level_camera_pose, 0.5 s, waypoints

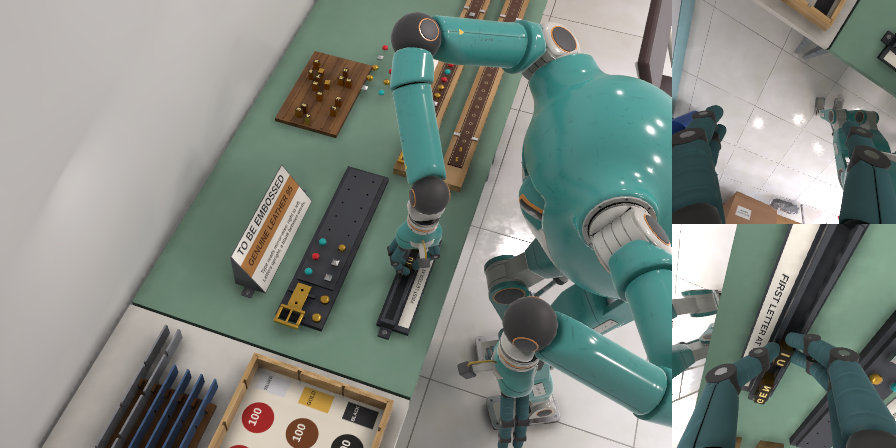R 153 1355 905, -7 100 2, -99 -7 -12, 8, tips 0 -13 145, 12 10 146, -12 13 147. L 258 1160 523, 0 100 0, -9 0 100, 126, tips 0 75 145, 12 -74 147, -12 -74 147. Base. Camera 1394, 0 80 60, 100 0 0
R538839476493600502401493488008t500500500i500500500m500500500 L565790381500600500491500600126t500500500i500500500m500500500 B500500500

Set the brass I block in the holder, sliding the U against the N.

R540839482493600502401493488000t500503499i500500501m500495498
